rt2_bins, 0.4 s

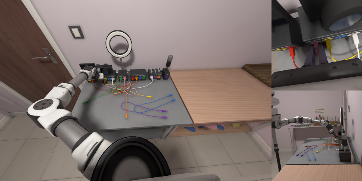R 917 257 850, 53 -1 -85, -3 -100 0, 12. Base. Camera 249 -7 1412, 67 -6 -74, -9 -100 0

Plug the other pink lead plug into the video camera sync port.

0 128 128 128 128 128 128 202 128 128 128
